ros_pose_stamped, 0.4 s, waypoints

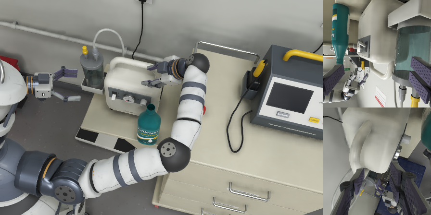R 430 -341 311, 22 61 -76, -93 -10 -35, 47. L 384 -76 210, 42 -88 -24, 89 44 -7, 110. Camera -163 -435 1132, 50 3 -86, 21 -97 9
right_pose: {position: {x: 0.4300, y: -0.3407, z: 0.3114}, orientation: {x: -0.732, y: 0.586, z: 0.112, w: 0.330}}
right_gripper: {position: 0.0469}
left_pose: {position: {x: 0.3844, y: -0.0756, z: 0.2105}, orientation: {x: 0.396, y: 0.679, z: -0.347, w: 0.512}}
left_gripper: {position: 0.1102}

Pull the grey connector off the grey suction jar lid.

right_pose: {position: {x: 0.4415, y: -0.2387, z: 0.3224}, orientation: {x: -0.508, y: 0.716, z: 0.164, w: 0.451}}
right_gripper: {position: 0.0429}
left_pose: {position: {x: 0.4449, y: -0.0393, z: 0.2503}, orientation: {x: 0.381, y: 0.666, z: -0.319, w: 0.556}}
left_gripper: {position: 0.1142}
